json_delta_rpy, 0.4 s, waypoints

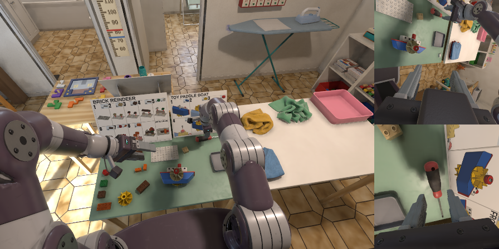R 609 -243 86, 12 -11 -99, 99 -1 12, 44. L 365 69 355, 16 -70 -70, -4 -71 70, 60. Base. Camera 18 -15 903, 63 -12 -77, -19 -98 0

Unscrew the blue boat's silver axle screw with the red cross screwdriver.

{"right": {"position": {"x": 5.5, "y": -24.9, "z": -68.7}, "rotation": {"roll": 0.5, "pitch": -0.1, "yaw": 0.5}}, "left": {"position": {"x": 0.2, "y": -0.1, "z": 0.0}}}
